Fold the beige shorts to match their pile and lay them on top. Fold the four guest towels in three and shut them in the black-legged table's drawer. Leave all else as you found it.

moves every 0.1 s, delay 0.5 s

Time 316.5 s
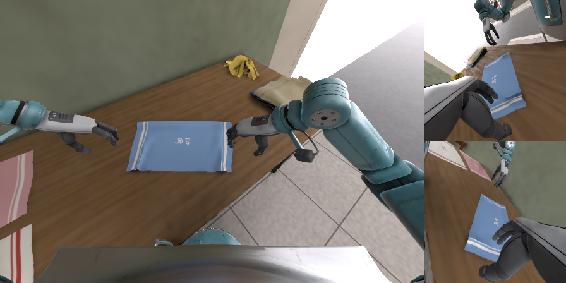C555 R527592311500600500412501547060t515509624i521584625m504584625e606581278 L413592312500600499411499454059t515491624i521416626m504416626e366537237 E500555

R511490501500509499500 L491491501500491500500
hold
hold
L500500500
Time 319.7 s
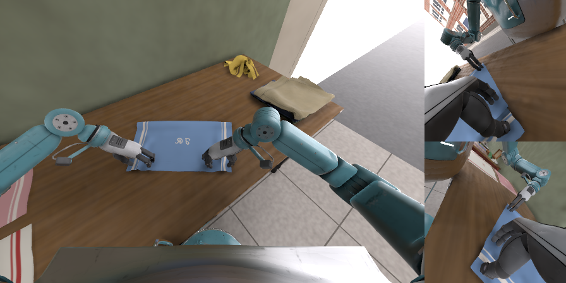C555 R507617308500600500400500501050t515514624i521579625m504579626e592590280 L436617309500600500400500501050t515486624i521421625m504421625e377574251 E500555

R500501500 L500501500
R500503500 L500502500
R500504500 L500503500
R500504500 L500503500
R500504500 L500504500
R500504500 L500504500
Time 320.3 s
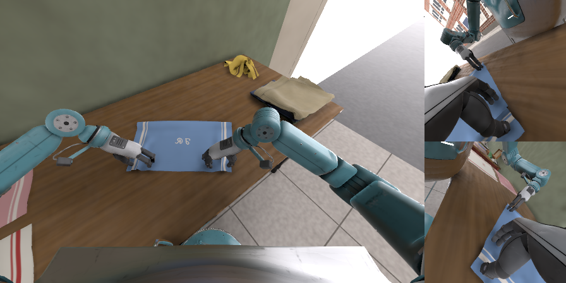C555 R507617308500600500400500501050t515514624i521579625m504579626e592590280 L436617309500600500400500500050t515486624i521421625m504421625e377574251 E500555

R500505500i500501500 L500504500
L500504500
R500504500 L499504500500500500500
Rm501501500
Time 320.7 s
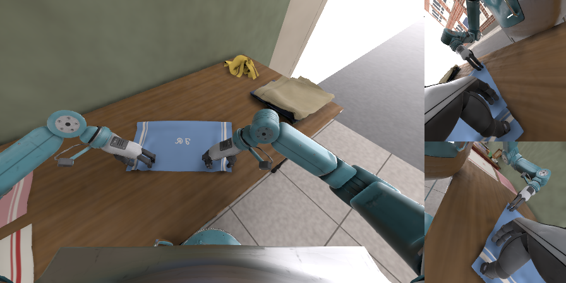C555 R507619308500600500400500501050t515514624i521579625m504579625e592591279 L436618309500600500400500500050t515486624i521421625m504421625e377575251 E500555

Rt500501501i500502500
L500503500
R501503500
hold
hold
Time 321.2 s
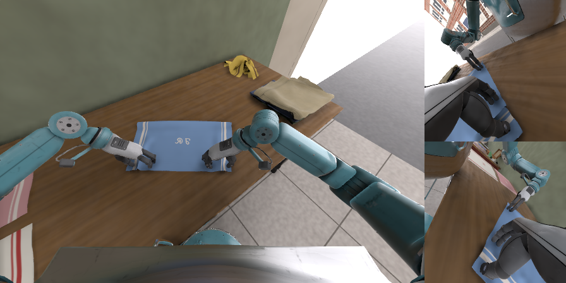C555 R507619309499600500400499501050t515514624i521578625m504579625e591591280 L436619309501600500400501500050t515486624i521421625m504421625e377575251 E500555

Rt499500500m499500500 Lt500499501
hold
hold
R500504500 Li500499500
Rt499499499
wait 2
R500503500i501500501
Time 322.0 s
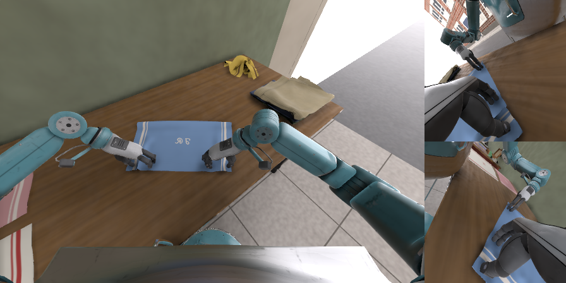C555 R507619309500600500400500501050t515515625i521580625m504580625e591591280 L436619309500600501400500500050t515486625i521421625m504421625e377575251 E500555

Lt500500499
hold
hold
Rt500500501
Ri500501500
Li500499501
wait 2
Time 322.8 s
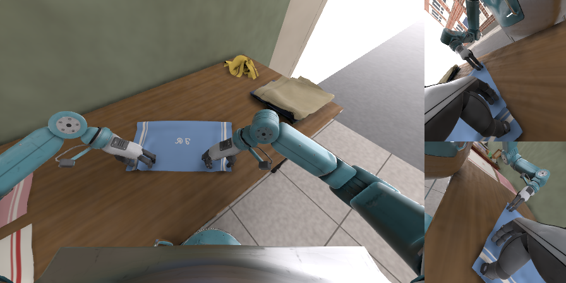C555 R507619309499600500400499501050t515514624i521579626m504580625e592591280 L436619309500600500400500500050t515486624i521421625m504421625e377575251 E500555

hold
R501504499 Lt500499501i500498500
hold
L499504500
R500504500i500501499
L500504500
Rt501500499
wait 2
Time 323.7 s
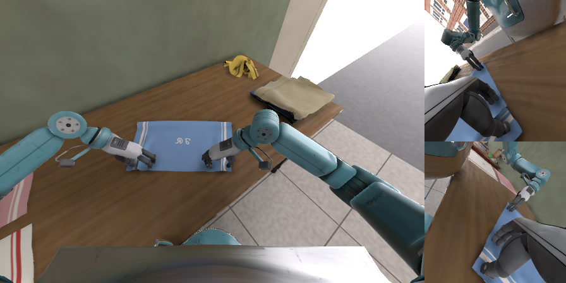C555 R507619309500600500400500501050t514515625i521579626m504580625e592591280 L436619309501600500400501500050t515485625i521420626m504421625e377575251 E500555

Rt501505500i500496500m500495500 Lt500495500i500505500m500504501
R499504500i500496501 L501504500
Rt500505501i500496501 Lm500505500
R499504499t500504500i500496500m500496500 L501503500t500495500i500506500m500506500
R499505499t500504500i500495500m500496500 L502504500t500495500i500506500
R498504500i500495500m500496500 Lt500494500i500506500m500505500
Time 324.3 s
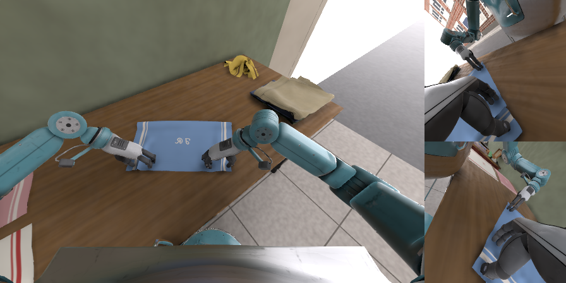C555 R507619309500600500400500501050t515515624i521579625m504579625e591591280 L436619309500600500400500500049t515485625i521421626m504421625e377575251 E500555

R498504500t500504500i500495500m500496500 L501503500t500494500i500507500m500506500
Rt500504500i500495500m500496500 L501504500t501494500i500507500
R499504500t500504500i500495500m500496500 L502504500t501493499i500508499m500505500
R499505500t500505500i500494500m500496500 Lt501493499i500504499m500506500
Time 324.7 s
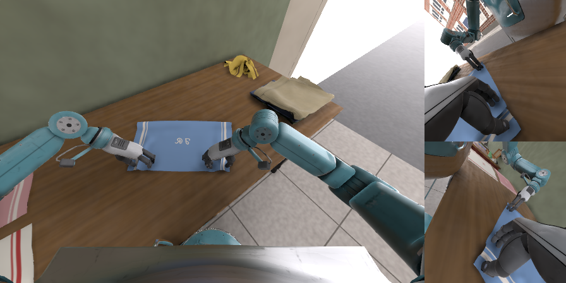C555 R506619308499600500400499501041t515518624i521575625m504573625e591591280 L437618309500600500400500500039t515481625i521426626m504428626e377575251 E500555

R499504500i500494500m500496500 L501503500t500493499
R499504499t500505500i500493499m500496500 L501503500m500506500
R499505499t500505500i500493499m500496500 L501504500t500496500m500506500
R499505499t500505500i500498499m500496500 L501503500t500497500m500506500
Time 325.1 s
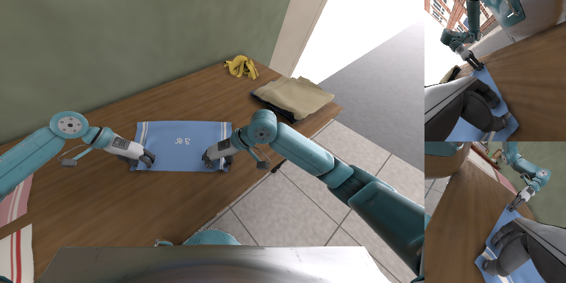C555 R505619309499600500400499501034t515521624i521572626m504568625e590591280 L438618309501600500400501500028t515476625i521431626m504434626e377576252 E500555

R499504500t501505500m500496500 L501503500t500497500m500506500
R499504500t501505500m500496500 L501504500t500496500m500506500
R499504500t501506500m500495500 Lt500496500m500501500
Rt500506500i500501500m500495500 Lt500496500i500499500m500499500
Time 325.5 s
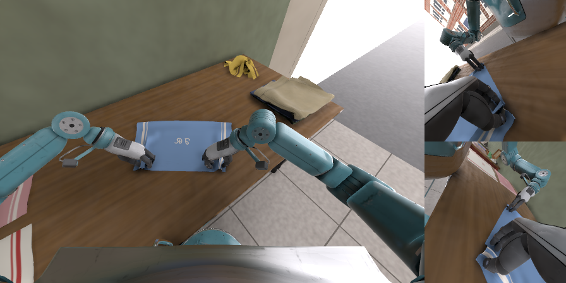C555 R504618308499600500400499501026t515525624i521568626m504563625e590591280 L438619309501600500400501500018t515470624i521433625m504441626e378576252 E500555

Rt500506500m500495500 Lt500495500
Rt500506500m500494500 Lt500495500
Rt500506500m500495500 Lt500495500
Rt500502499m500494499 Lt500494500
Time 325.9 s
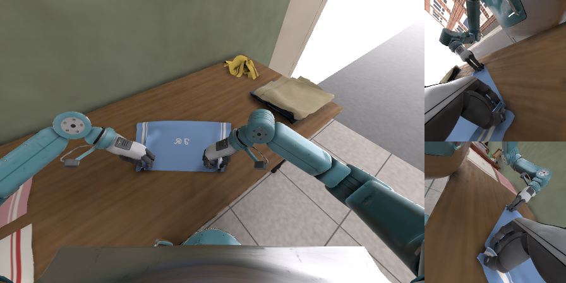C555 R504619308500600500400500501020t515529625i521567625m504559625e589591281 L439619309501600501400501501011t515466624i521434625m504445626e378576252 E500555

Rm500493499 Lt501494500
R500504500t501514496i500494499m501496498 Lt501492499
Rt503528490i499485496m501493496 L500503500
Rt505538481i499477492m501490493 Lt501492498i500501500m500502499
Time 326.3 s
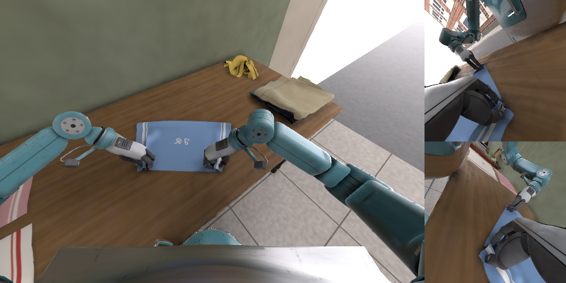C555 R504618309500600500400500501013t515533625i521568625m504553626e589591281 L439619309501600501400501500009t515463625i521433625m504444626e378576252 E500555

Rt505534481m501488492 Lt502482492i500511497m500507497
Rt503529483i499484493m502487493 L500503500t504470484i499520494m501511495
Rt503527484m502489494 Lt505465479i499523491m501514493
Lt505469480i499518492
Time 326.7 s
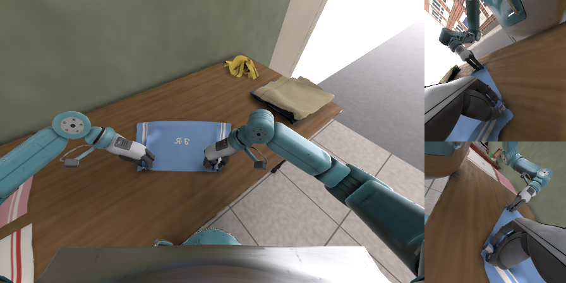C555 R504619308500600500400500501002t515539623i521563624m504550625e589591281 L439618309500600501400500500005t515458625i521433625m504443626e378576252 E500555

Ri499483493m501487494
Rt502528484m499487493 Lt504469481
R500498500 L500498501
R501493502i499482492 L500492502
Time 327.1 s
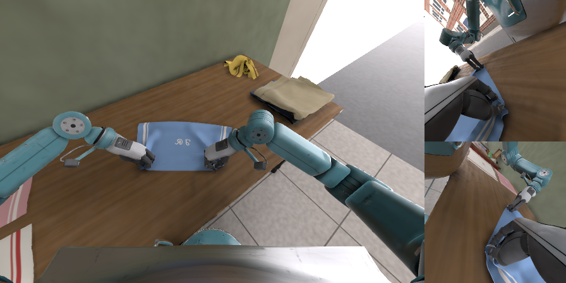C555 R504619308499600500400499501000t517546621i521560623m504549624e589591280 L439619309501600501400501500000t516452623i521439624m504444625e378576252 E500555

R500488503t502528484i499481492 L500488503
R500487503m502489494 L500487503
R500487503 L500487503
R500487503 L500487504
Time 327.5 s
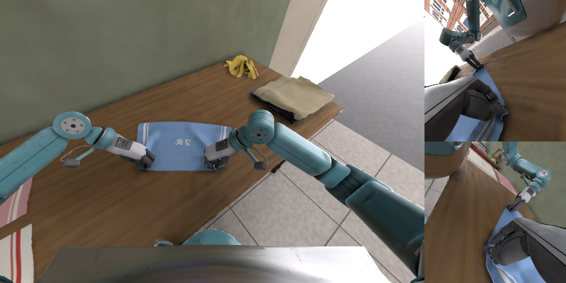C555 R504618308500600500400500501000t518547621i521561624m503548624e589591281 L439618309501600500400501500000t516452623i521439624m504445625e378576252 E500555

R500487503 L500488504
R500488503 L500488503
R500492502
L500497501
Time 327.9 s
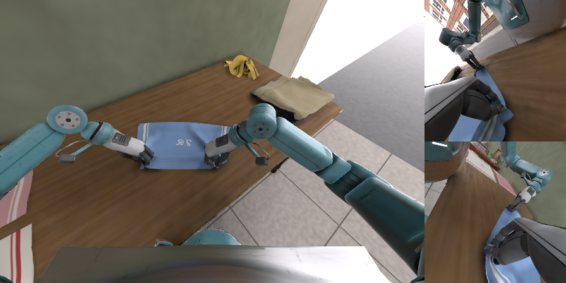C555 R504613309500600500400500501000t518547621i519562624m503547624e589589283 L439613310500600500400500500000t516452623i521439624m504445625e378575254 E500555

hold
hold
hold
R500490505501499501500 L500490505501500499500
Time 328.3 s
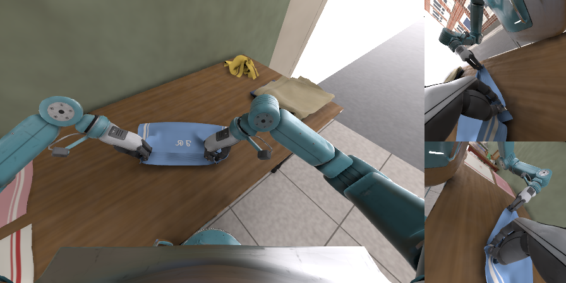C555 R504609311500600500400500501000t518547622i519562624m504547624e588587285 L439609311500600500400500500000t516452623i521439624m504445625e378574256 E500555

R501480511503499502500 L500480511503500498500
R501475514504500502500 L499475514504501497500
R501476514504500502500 L499476514504501497500
R500475514504500503500 L500475513504500497500
R501475514504500503500 L500475513504500498500
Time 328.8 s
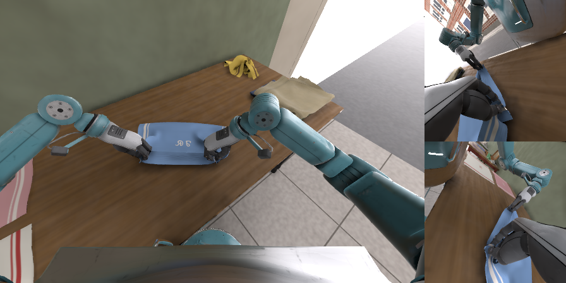C555 R504608311500600500400500501000t518547622i519562624m504547624e588587286 L439608311501600500400501501000t516452623i521439624m504445625e378574256 E500555

R501475513504500503500 L500475514504500498500
R501475514505499503500 L500476514504500497500
R501476514505499503500 L500476514504500497500
R501476514504500503500 L500476513504501497500
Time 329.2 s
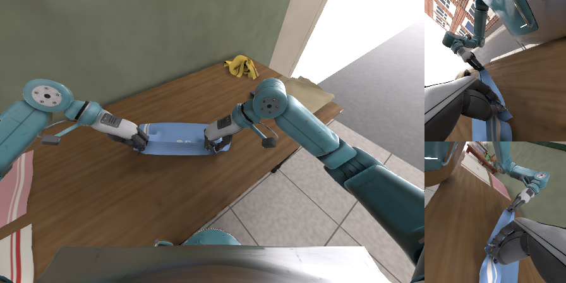C555 R504598317496600505400496500000t518547622i519562624m504547624e587582290 L439598317505600506400505501000t516452623i521439624m504445625e379572261 E500555

R500475514504500502500 L500475513504501497500
R500475513504500502500 L500475514504500497500
R500475513504500503500 L499476514504500497500
R501477514505500503500 L500477514504500497500
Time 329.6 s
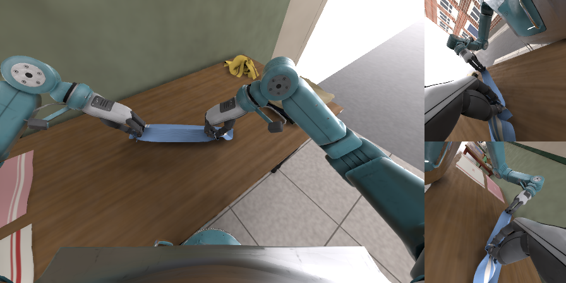C555 R504587323492599512400492498000t518547621i519562624m504547624e587577293 L439587323508599512400508502000t516452623i521439624m504445625e381570266 E500555

R501481520505500502500 L500480519505500498500
R501485526506499502500 L500484525506500499500
R501487529506499502500 L500487529506501498500
R501487528506499502500 L500488529506501498500
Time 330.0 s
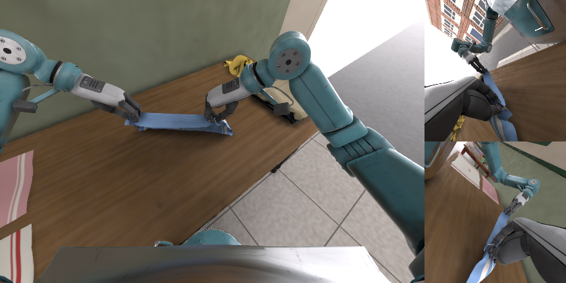C555 R504577329488598517401488498000t518547621i519562624m504547624e585572297 L439577329513598517401512503000t516452623i521439624m504445625e383567271 E500555

R501487528507500502500 L500488529506500498500
R501487529507500501500 L500487529507500499500
R501487529507499501500 L501487528507501499500
R501487529507499502500 L500487528507501498500
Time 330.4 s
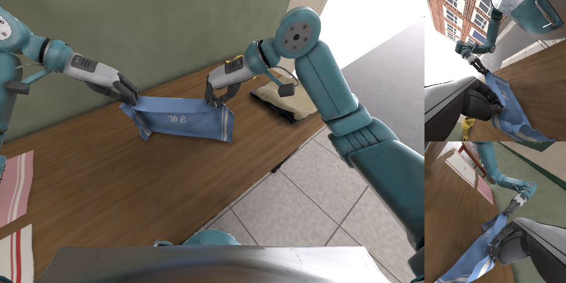C555 R504569338485596524401485496000t518547621i519562624m504547624e583567300 L439569338516596524401515505000t516452623i521439624m504445625e387565278 E500555

R501488528506500502500m502489493 L500488528506500498500
R501487528506500502500 L500487529506500498500
R501487528507500501500i501480492 L500487529507500499500
R501487529507499501500 L501487529507501499500
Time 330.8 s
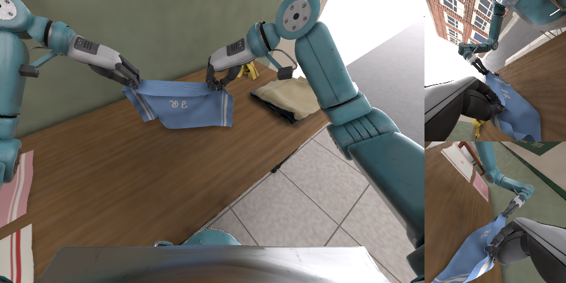C555 R504563350482593533402483493000t518547621i519562624m504547624e580562303 L439563351518593532402517507000t516452623i521439624m504445625e392561286 E500555

R501487529507499502500 L501488528507501498500
R501487529507500502500t502527484m502491495 L500487528507500498500
R501488528506500501500i497479491 L499487529506500499500
R500487528506500501500 L500487529506500499500
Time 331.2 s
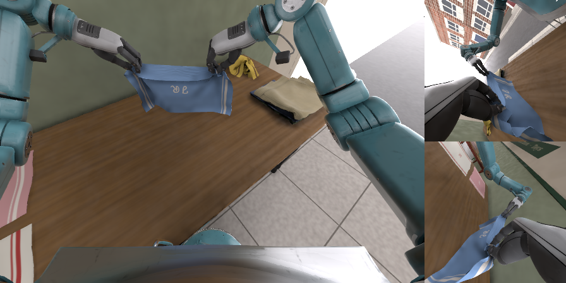C555 R505558363479589540402481491000t518547621i519562624m503547624e576557305 L439558363522589540402519510000t516452623i521439624m504445625e399555292 E500555

R501488527506500502500 L500488527506500498500
R501489525506500502500 L500489525506500498500
R501492517505500501500 L500492518504500499500
hold
